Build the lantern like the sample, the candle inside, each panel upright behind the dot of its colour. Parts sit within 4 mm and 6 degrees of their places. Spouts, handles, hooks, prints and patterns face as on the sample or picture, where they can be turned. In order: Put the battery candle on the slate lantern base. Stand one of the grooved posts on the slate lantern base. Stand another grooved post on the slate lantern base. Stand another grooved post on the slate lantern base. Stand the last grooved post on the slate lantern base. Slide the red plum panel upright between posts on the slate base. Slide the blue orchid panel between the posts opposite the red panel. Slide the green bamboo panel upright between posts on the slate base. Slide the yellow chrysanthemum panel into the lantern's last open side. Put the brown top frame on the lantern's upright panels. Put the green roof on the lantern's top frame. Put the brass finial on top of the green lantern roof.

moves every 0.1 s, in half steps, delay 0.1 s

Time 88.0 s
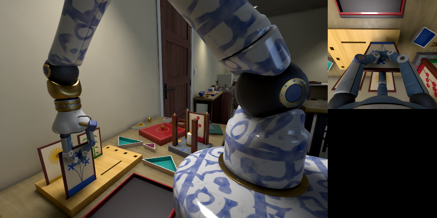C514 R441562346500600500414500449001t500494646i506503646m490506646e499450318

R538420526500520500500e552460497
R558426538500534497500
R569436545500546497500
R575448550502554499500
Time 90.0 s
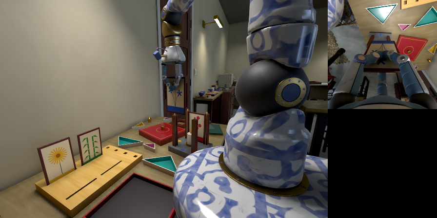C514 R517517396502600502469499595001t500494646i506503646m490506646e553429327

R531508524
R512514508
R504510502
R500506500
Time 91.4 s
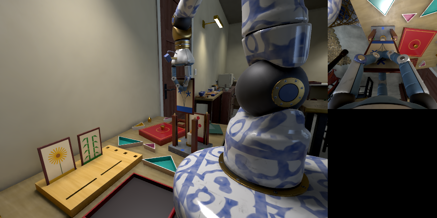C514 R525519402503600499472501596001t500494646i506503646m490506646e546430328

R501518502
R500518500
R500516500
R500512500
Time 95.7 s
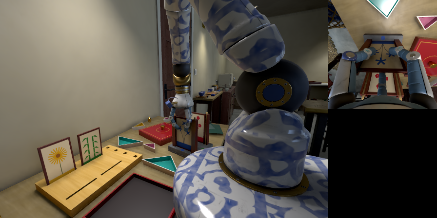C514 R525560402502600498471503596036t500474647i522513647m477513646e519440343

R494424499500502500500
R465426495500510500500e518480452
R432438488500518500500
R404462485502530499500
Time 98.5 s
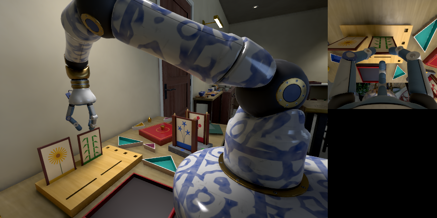C514 R428551386500600500586500551036t500474647i522513647m477513646e479475325

R503530500
R503548500
R501558502e486528496
R500552500
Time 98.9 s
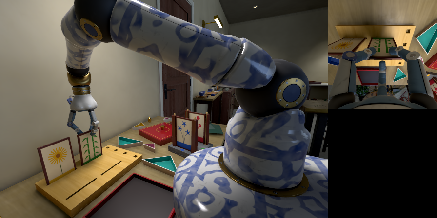C514 R428559386500600500586500551036t500474647i522513647m477513646e478477325

R500536500
R502518499
R500510500
R500504500
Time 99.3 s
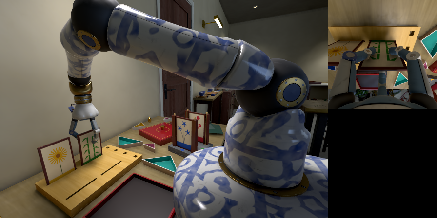C514 R428566386500600500586500551036t500474647i522513647m477513646e476481325

hold
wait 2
Rt500503500i497499500m502499500
Rt500505500i495497500m504498500
Rt500505500m504498500
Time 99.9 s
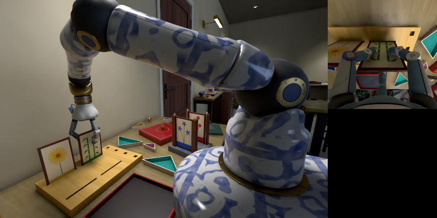C514 R428566386500600500586500551035t500475647i522513647m478513647e476481325

Rt500505500i495497500m504498500
Rt500505500i495497500m504498500
Rt500505500i495497500m504498500
Rt500505500i495497500m504498500
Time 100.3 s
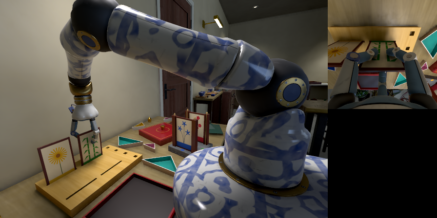C514 R428566386500600500586500551021t500482647i515509647m483510647e476481325

Rt500505500i495497500m504497500
Rt500505500i495497500m504497500
Rt500505500i495497500m504497500
Rt500505500i495497500m505498500
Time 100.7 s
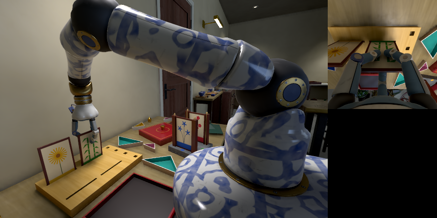C514 R428566386500600500586500551010t500488647i510506647m487507647e476481325

Rt500505500i494497499m501500500
Rt500506500i499500499
R500500500t500506496i490495494m510495495
Rt500511492i483490488m518490489
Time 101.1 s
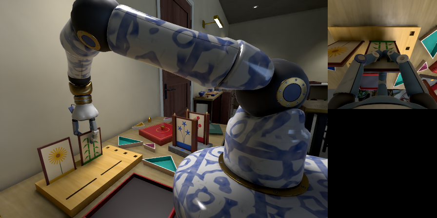C514 R428566386500600500586500551005t500493648i507505648m487507648e476481325

Rt500516489i477486483m524486484
R500496500
R500482500t500515491i479488484
R500466500
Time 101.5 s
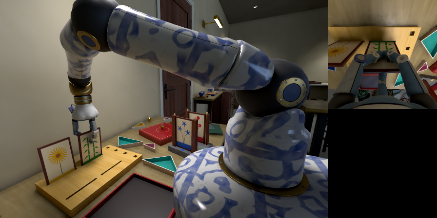C514 R428565386500600500586500551001t500493646i506503646m490506647e477480325

R503444500
R510424503
R529414505
R548412505499502498500
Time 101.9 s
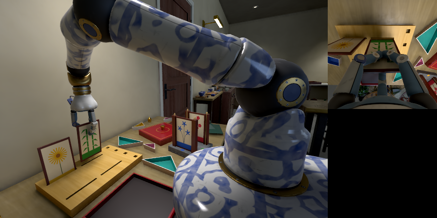C514 R429553386500600500586500551001t500493646i506502646m490506647e480473324

R564418510499504498500e533446484
R577426513500506497500
R585438514500508497500
R592444513499508498500
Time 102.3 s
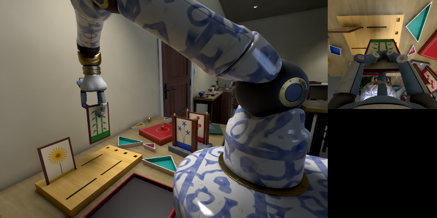C514 R441538388500600500587500549001t500493646i506503646m490506647e486464321

R595452514498508497500
R596456515498508497500
R598460517499508496500e541462493
R601462517500506497500e541464493
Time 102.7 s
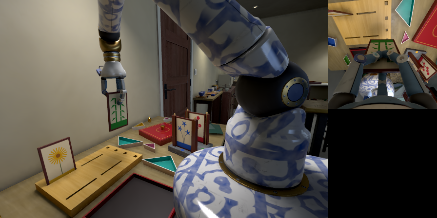C514 R461528391500600499590501543001t500493646i506502646m490506647e496453319

R602466516500506497500
R602468516498508497500
R602468516498508497500
R602468516500508497500
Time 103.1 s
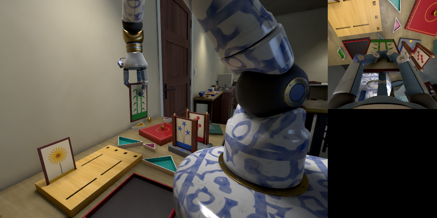C514 R484520394501600498593500538001t500493646i506502646m490506647e508443319

R602470516500508497500
R602470516499506496500
R603470518499506496500e535482508
R603472518500508497500e533486509
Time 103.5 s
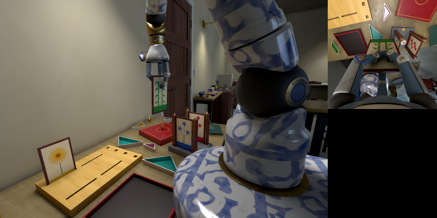C514 R503514397502600497594499534001t500493646i506502646m490506647e515438320

R602476516499508498500
R603478518499506498500
R606488518500506497500
R602502516
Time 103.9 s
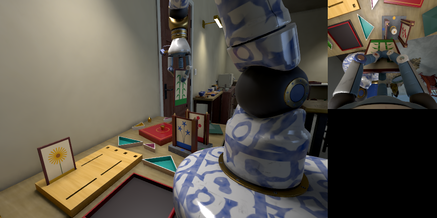C514 R524509400502600496596500529001t500493646i506502646m490506647e523435322

R585526514500504497500
R566544512
R538542506
R512528503
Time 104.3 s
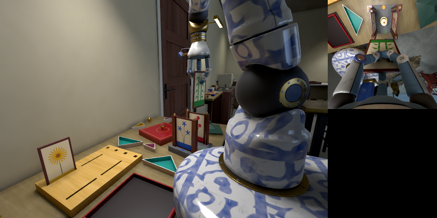C514 R544515403502600496596499526001t500493646i506502646m490506647e530433328

R500514500
R498508501
hold
hold
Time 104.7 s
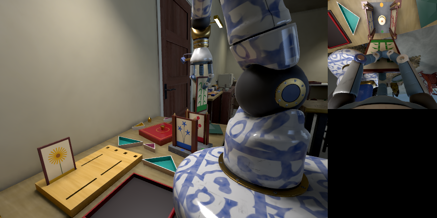C514 R544518403503600497596498526001t500493646i506502646m490506647e530433328

hold
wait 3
R498508501499498498500
R498518501499496496500
R498522501
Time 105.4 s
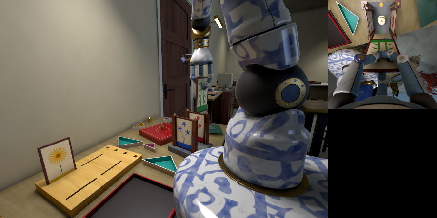C514 R544519404503600496596498527001t500493646i506502646m490506647e529433329

R497520500
R500518500
R500516500
hold
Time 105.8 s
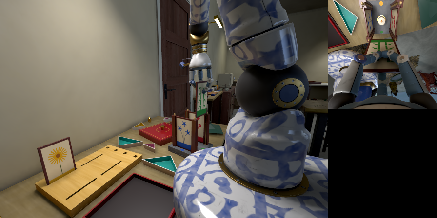C514 R544524404505600496596496528001t500493646i506502646m490506647e527434331

R500502500
hold
hold
R500508500
R500518500
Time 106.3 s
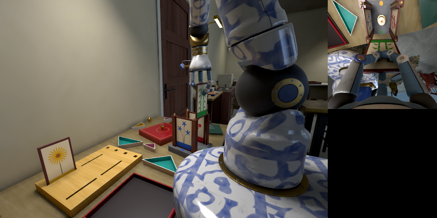C514 R544525404505600496596496528001t500493646i506502646m490506647e527434331

R500532500
R500544500
R500554500
R500560500
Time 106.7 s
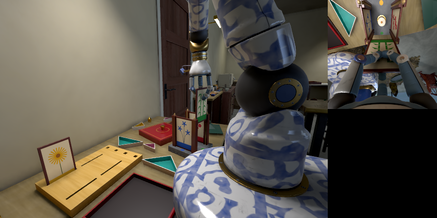C514 R544531404505600496596496528001t500493646i506502646m490506647e525435333

R500562500
R500562500
R500562500
R500562500
